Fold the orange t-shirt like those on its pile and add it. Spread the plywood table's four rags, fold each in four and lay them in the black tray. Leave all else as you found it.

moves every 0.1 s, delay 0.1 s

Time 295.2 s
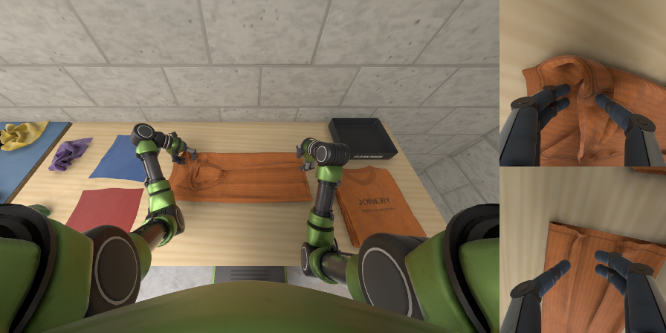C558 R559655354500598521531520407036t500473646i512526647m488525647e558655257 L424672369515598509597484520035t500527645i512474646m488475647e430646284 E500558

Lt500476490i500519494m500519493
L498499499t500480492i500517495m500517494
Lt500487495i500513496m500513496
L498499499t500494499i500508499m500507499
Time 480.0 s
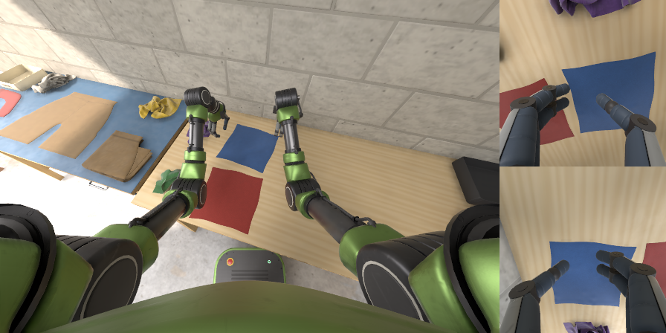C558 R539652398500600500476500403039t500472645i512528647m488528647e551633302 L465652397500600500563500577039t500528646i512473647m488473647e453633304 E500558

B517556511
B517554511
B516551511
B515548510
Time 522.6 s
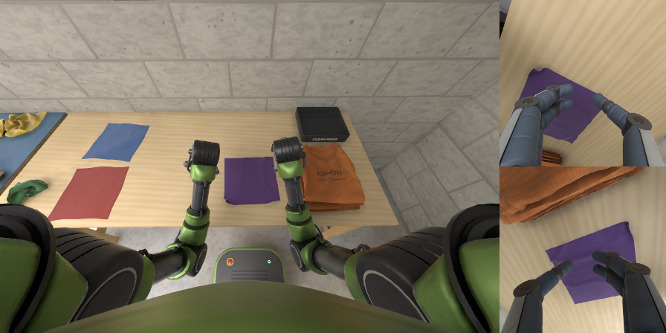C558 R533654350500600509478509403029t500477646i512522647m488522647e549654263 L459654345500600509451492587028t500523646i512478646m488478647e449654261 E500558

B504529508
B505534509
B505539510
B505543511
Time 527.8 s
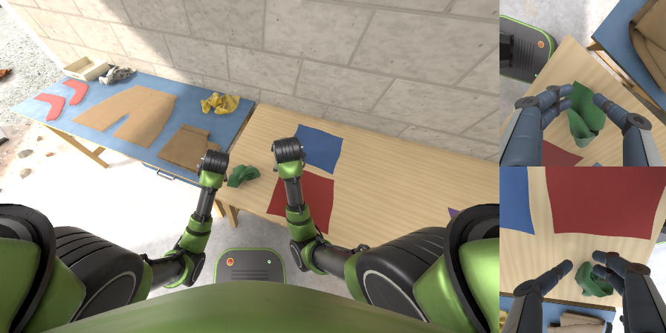C558 R533654350500600509478509403029t500477646i512522647m488522647e550654263 L470669344500600503479497598028t500523646i512478646m488478647e449655254 E500558

L517529496498514500500
L513523497498512500500
L508515497
hold
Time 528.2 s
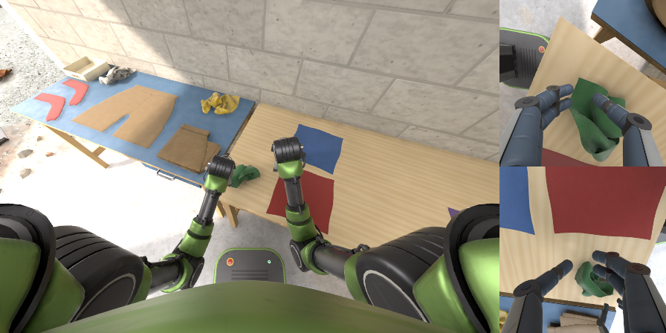C558 R533654350500600509478509403029t500477646i512522647m488522647e550654263 L476678343500600500495500600028t500523646i512478646m488478647e448655251 E500558

hold
hold
hold
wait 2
L500499499
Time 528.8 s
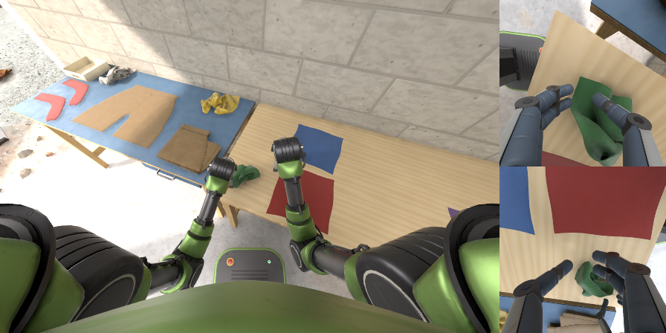C558 R533654350500600509478509403029t500477646i512522647m488522647e550654263 L477680343500600500498500600028t500523646i512478646m488478647e448656251 E500558

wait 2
L500502498500502500500
L500505498500503500500i500499500
L500509498500505500500
L500513498501506499500
L500515498501508499500
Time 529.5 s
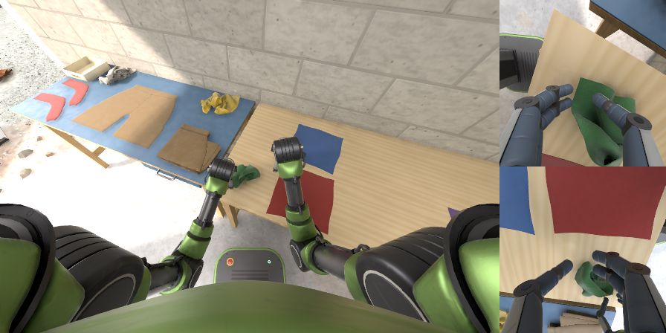C558 R533654350500600509478509403029t500477646i512522647m488522647e550654263 L477682343500600500502500600029t500523646i512477647m488478647e448656250 E500558

L500516498500508500500
L500514498500507500500
L500511499500506500500
L500507499
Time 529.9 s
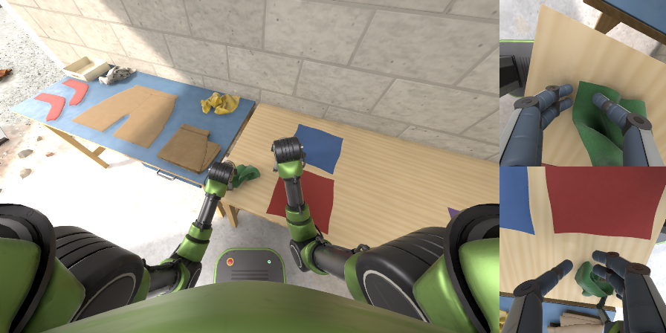C558 R533654350500600509478509403029t500477646i512522647m488522647e550654263 L477687342500600500510500600029t500523646i512477647m488478647e447656248 E500558

hold
Lt500501500
hold
Lt500502500
Lm500499500
Lt500501500m500501500
Lt500497499i500503499m500504499
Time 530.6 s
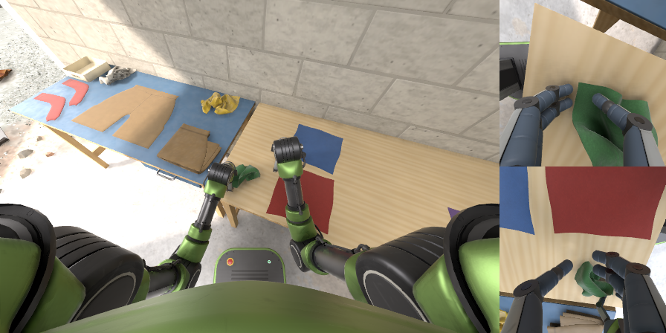C558 R533654350500600509478509403029t500477646i512522647m488522647e550654263 L477688343500600500512500599028t500523645i512477646m488478647e446656247 E500558

Lt500491498i500507498m500508498
Lt500485495i500511496m500512496
Li500510497
L500500500t500490497i500508498m500508498
Lt500493498i500507499m500507499
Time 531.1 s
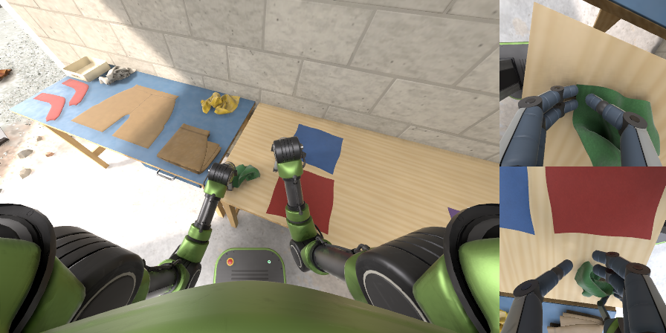C558 R533654350500600509478509403029t500477646i512522647m488522647e550654263 L477689342500600500512500599006t500511641i512487643m488488643e446656247 E500558

Lt500494499i500506499m500506499
L501499500t500511506i500493504m500492504
Lt500510506i500493504m500493504
Lt500510504m500493503
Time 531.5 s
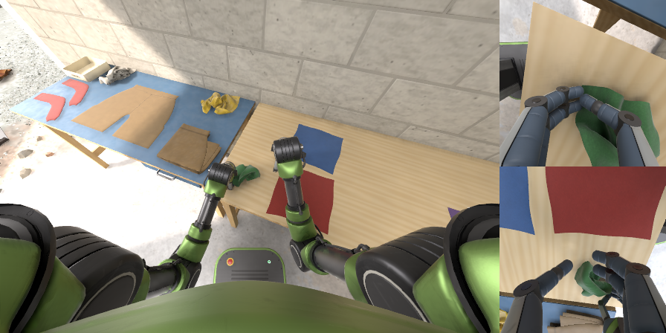C558 R533654350500600509478509403029t500477646i512522647m488522647e550654263 L477689343500600500512500599000t500506641i512492643m488493643e446656247 E500558

L500501500t500506502
Lt500502502i500502501m500501501
Lt500498500i500502499m500503499
Lt500491497i500508497m500508497
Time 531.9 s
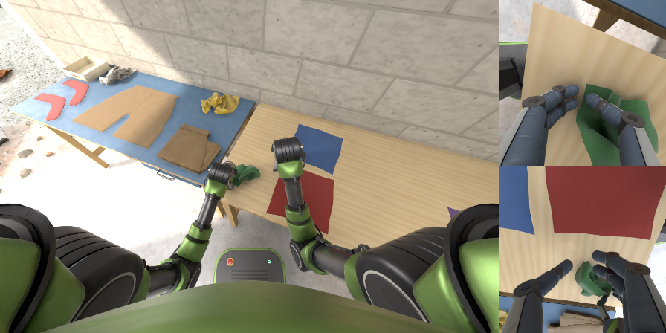C558 R533654350500600509478509403029t500477646i512522647m488522647e550654263 L477688343500600500512500599010t500513644i512486646m488486646e446656248 E500558

L500502500t500484492i500513494m500514494
Lt500489495i500509497m500509497
Lt500508504i500495503m500494503
Lt500510505m500493503
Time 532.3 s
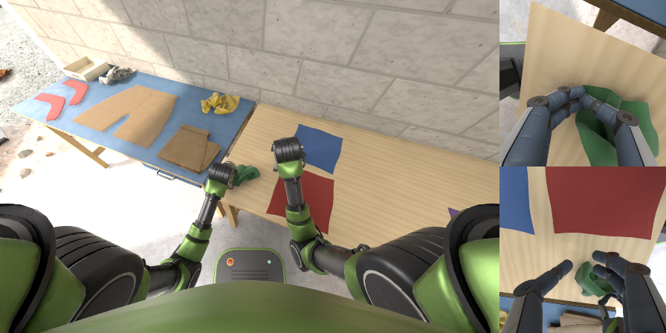C558 R533654350500600509478509403029t500477646i512522647m488522647e550654263 L477689343500600500512500599000t500503640i512495643m488495644e447656247 E500558

Lt500505503i500497502m500497502
Lt500497499i500503499m500503499
Lt500491496i500507497m500508497
L500501500t500485492i500512494m500513494
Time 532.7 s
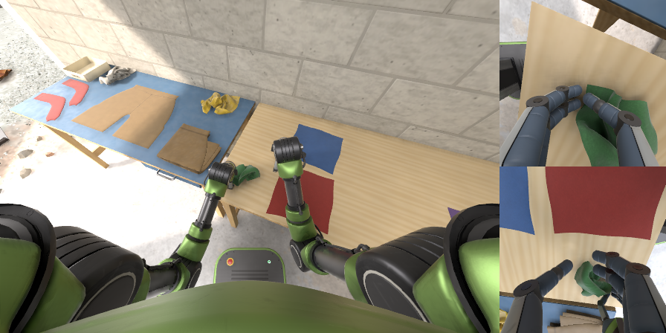C558 R533654350500600509478509403029t500477646i512522647m488522647e550654263 L477688343500600500512500599000t500509644i512491646m488491646e447656248 E500558

Lt500483490i500514493m500515493
hold
hold
Lt500487493i500511495
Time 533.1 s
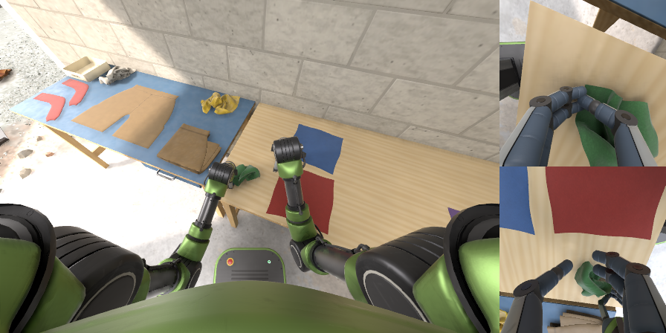C558 R533654350500600509478509403029t500477646i512522647m488522647e550654263 L477689343500600500512500599000t500501640i512497643m488497643e447656248 E500558

hold
Lt500506505i500498503m500499503
Lt500505505i500498503
Li500500502
Lt500500502i500502501m500503501
Lt500499502i500504501
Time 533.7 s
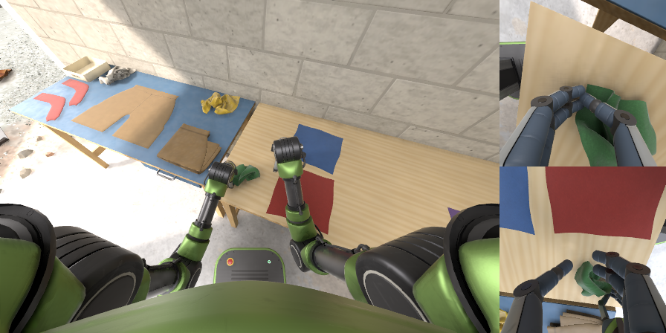C558 R533654350500600509478509403029t500477646i512522647m488522647e550654263 L477688344500600500512500599000t500504644i512495646m488496646e447656248 E500558

Lt500498501i500504500m500504500
Lt500497499i500504498m500505498
L500501499t500487493i500513494m500513494
L500499499t500483490i500516492m500516492
L500496499499500500500t500489494i500510495m500510495
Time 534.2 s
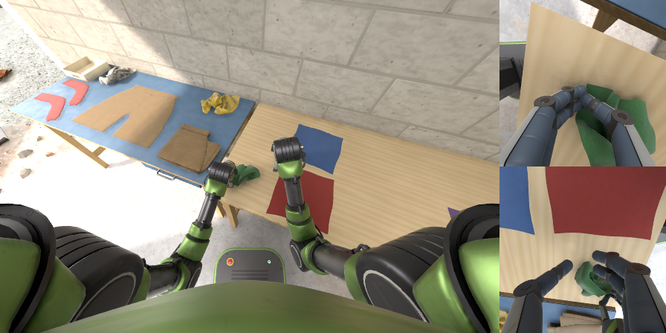C558 R533654350500600509478509403029t500477646i512522647m488522647e550654263 L477688344500600500512500599000t500502644i512497647m488498647e447656248 E500558

L500494500t500499499i500501498m500502498
L500493500499500500500t500512501i500489500m500489500
L500495500t500506501i500496500m500495500
L500496500499500501500t500513501i500489500m500488500
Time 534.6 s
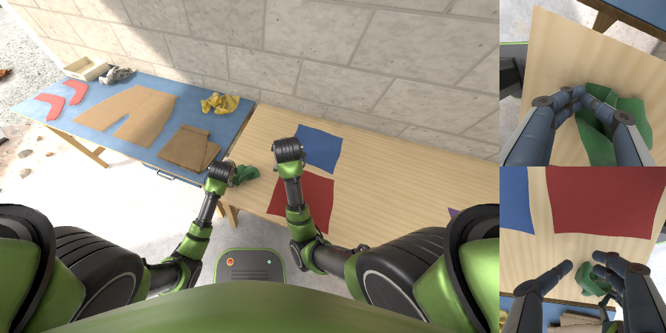C558 R533654350500600509478509403029t500477646i512522647m488522647e550654263 L478686344500600499512501599000t500506644i512494646m488494646e447656249 E500558

Lt500505501i500496501m500495500
L500498500499500500500t500509500i500491500m500491500
L501498500499500500500t500504500i500495500m500496500
Lt500507500i500492500m500493500
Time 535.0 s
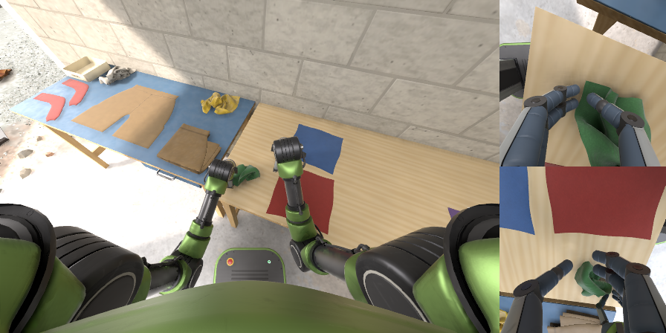C558 R533654350500600509478509403029t500477646i512522647m488522647e550654263 L477686344500600498512502599013t500516645i512486646m488486646e447656250 E500558

L500499500499500500500t500504500i500496500m500496500
L500499500t500506500i500494500m500494500
L500499500499500500500
Lt500504500i500496500m500495500
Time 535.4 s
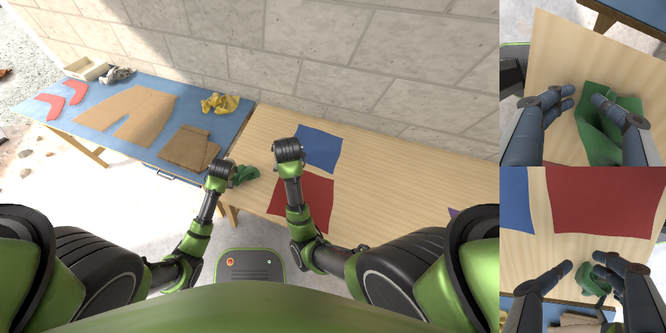C558 R533654350500600509478509403029t500477646i512522647m488522647e550654263 L478686344500600497512503599025t500522645i512480646m488480646e448656251 E500558

Lm500497500
hold
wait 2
L500502501t500499500
L501505502
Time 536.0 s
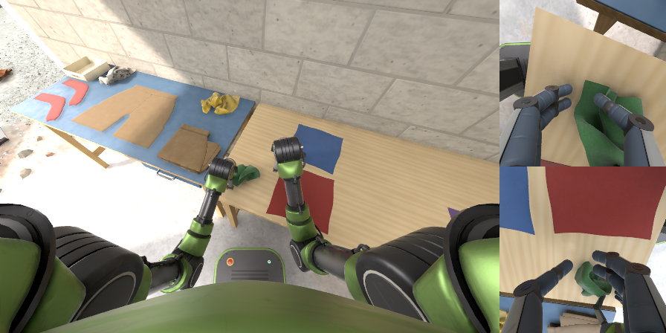C558 R533654350500600509478509403029t500477646i512522647m488522647e550654263 L478686344500600496512504599032t500525645i512477646m488476647e448656251 E500558

L501508503t500496499i500503499m500503499
L501508503t500501500i500499500m500501500
L501506502501500500500t500500501i500500501
Lt500501501i500499501
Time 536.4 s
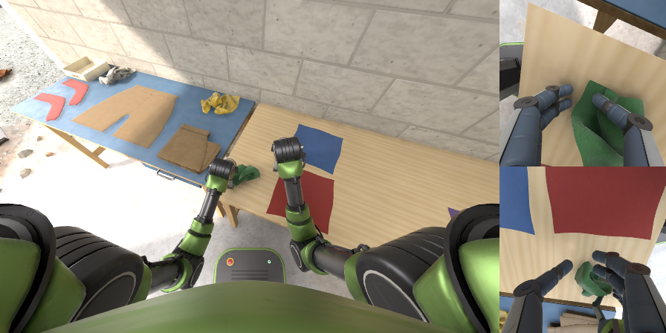C558 R533654350500600509478509403029t500477646i512522647m488522647e550654263 L478688345500600496512504599028t500523645i512477646m488478646e448655252 E500558

hold
Lt500503501
hold
Lt500504501
Lt500502501i500501500
Lt500498500i500504499m500503500
L500502499t500498501i500504500
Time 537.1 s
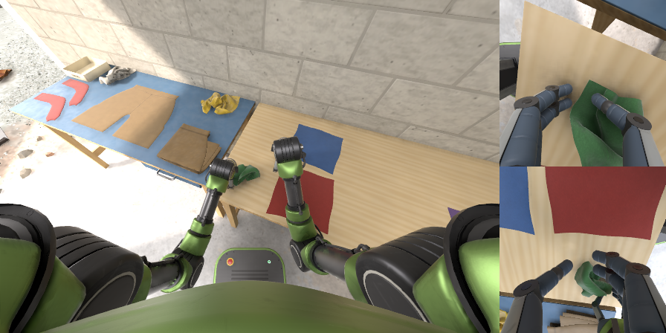C558 R533654350500600509478509403029t500477646i512522647m488522647e550654263 L478688346500600498512502599027t500521645i512477647m488477646e448656252 E500558

Lt500497499i500504499m500503499
Lt500488496i500510497m500509497
L500503498t500497499i500503499m500502499
Lt500494499i500505499m500506499
